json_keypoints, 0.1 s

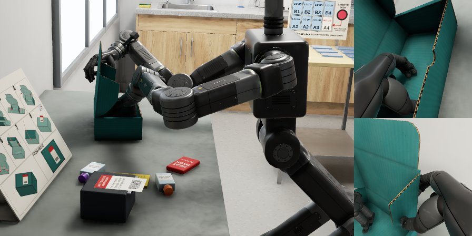R 597 -125 999, -3 64 -77, 86 41 30, 52, tips 16 13 124, 24 81 125, 7 80 126, -10 40 66, -21 39 59. L 499 5 867, 1 0 -100, -79 62 -1, 54, tips 15 -13 124, 24 -81 126, 6 -82 125, -10 -40 66, -21 -39 60. Base. Camera 332 1827 1490, -1 -95 -30, -100 -1 4
{"right": {"points": [600.4, -201.9, 1091.1, 565.6, -140.3, 987.7, 627.6, -110.6, 1009.6], "thumb": [15.8, 13.3, 124.4], "index": [23.9, 80.6, 125.4], "middle": [6.7, 80.3, 125.7], "ring": [-9.7, 40.2, 66.3], "little": [-21.0, 38.9, 59.5]}, "left": {"points": [498.0, 5.9, 987.4, 469.8, 28.1, 867.1, 527.8, -17.2, 867.7], "thumb": [15.0, -12.8, 124.4], "index": [23.7, -81.0, 125.6], "middle": [6.4, -81.6, 125.5], "ring": [-9.6, -40.1, 65.8], "little": [-21.5, -38.6, 59.6]}, "base": [0.0, 0.0, 0.000]}

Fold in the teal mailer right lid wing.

{"right": {"points": [601.2, -200.6, 1089.9, 568.2, -138.3, 987.1, 626.6, -111.0, 1007.1], "thumb": [15.8, 16.3, 124.3], "index": [23.9, 77.6, 125.4], "middle": [6.7, 76.3, 125.7], "ring": [-9.7, 40.2, 66.0], "little": [-21.1, 39.6, 58.8]}, "left": {"points": [498.4, 6.8, 970.4, 473.7, 25.4, 850.8, 519.8, -10.5, 850.0], "thumb": [15.9, -19.8, 125.1], "index": [23.0, -80.6, 126.0], "middle": [7.0, -86.0, 128.0], "ring": [-9.7, -40.1, 65.4], "little": [-21.3, -38.6, 59.6]}}
